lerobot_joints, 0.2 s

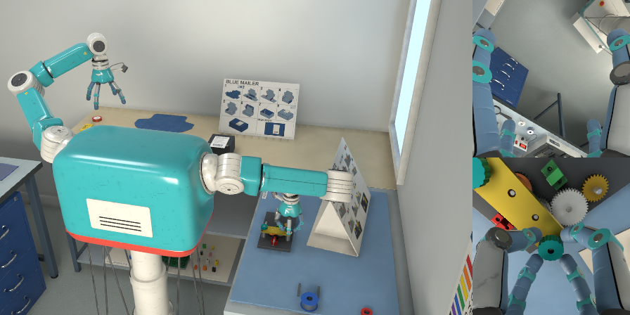R joints 27 81 -57 114 -110 65 -54, 325 -427 76, -1 0 -100, 11 -99 0, 31, tips 0 -22 123, 22 0 123, 0 22 123, -22 0 123. L joints 91 73 -55 100 -69 112 -37, 416 309 486, 0 0 -100, 0 -100 0, 126, tips 0 73 123, 73 0 123, 0 -73 123, -73 0 123. Torso joints 601. Base. Camera -1081 -575 1175, 84 21 -49, 24 -97 0
{"right_j1.pos": 26.9, "right_j2.pos": 80.9, "right_j3.pos": -56.7, "right_j4.pos": 114.2, "right_j5.pos": -109.9, "right_j6.pos": 65.4, "right_j7.pos": -54.1, "right_grip.pos": 24, "right_thumb_x.pos": 0.0, "right_thumb_y.pos": -21.8, "right_thumb_z.pos": 123.2, "right_index_x.pos": 21.8, "right_index_y.pos": 0.0, "right_index_z.pos": 123.2, "right_middle_x.pos": 0.0, "right_middle_y.pos": 22.2, "right_middle_z.pos": 123.5, "right_ring_x.pos": -21.9, "right_ring_y.pos": 0.0, "right_ring_z.pos": 123.4, "left_j1.pos": 91.3, "left_j2.pos": 72.6, "left_j3.pos": -54.5, "left_j4.pos": 99.8, "left_j5.pos": -69.3, "left_j6.pos": 112.4, "left_j7.pos": -36.7, "left_grip.pos": 100, "left_thumb_x.pos": 0.0, "left_thumb_y.pos": 72.7, "left_thumb_z.pos": 123.1, "left_index_x.pos": 72.8, "left_index_y.pos": 0.0, "left_index_z.pos": 123.1, "left_middle_x.pos": 0.0, "left_middle_y.pos": -72.8, "left_middle_z.pos": 123.1, "left_ring_x.pos": -72.8, "left_ring_y.pos": 0.0, "left_ring_z.pos": 123.1, "t1.pos": 600.5, "forward.pos": 0.0, "left.pos": 0.0, "turn_left.pos": 0.0}

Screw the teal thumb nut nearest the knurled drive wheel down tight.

{"right_j1.pos": 28.6, "right_j2.pos": 81.6, "right_j3.pos": -59.1, "right_j4.pos": 114.2, "right_j5.pos": -109.2, "right_j6.pos": 63.8, "right_j7.pos": -81.3, "right_grip.pos": 24, "right_thumb_x.pos": 0.0, "right_thumb_y.pos": -21.9, "right_thumb_z.pos": 123.1, "right_index_x.pos": 21.7, "right_index_y.pos": 0.0, "right_index_z.pos": 123.2, "right_middle_x.pos": 0.0, "right_middle_y.pos": 22.3, "right_middle_z.pos": 123.5, "right_ring_x.pos": -21.6, "right_ring_y.pos": 0.0, "right_ring_z.pos": 123.4, "left_j1.pos": 91.3, "left_j2.pos": 72.6, "left_j3.pos": -54.5, "left_j4.pos": 99.8, "left_j5.pos": -69.3, "left_j6.pos": 112.4, "left_j7.pos": -36.7, "left_grip.pos": 100, "left_thumb_x.pos": 0.0, "left_thumb_y.pos": 72.7, "left_thumb_z.pos": 123.1, "left_index_x.pos": 72.8, "left_index_y.pos": 0.0, "left_index_z.pos": 123.1, "left_middle_x.pos": 0.0, "left_middle_y.pos": -72.8, "left_middle_z.pos": 123.1, "left_ring_x.pos": -72.8, "left_ring_y.pos": 0.0, "left_ring_z.pos": 123.1, "t1.pos": 600.5, "forward.pos": -0.1, "left.pos": 0.0, "turn_left.pos": 0.0}
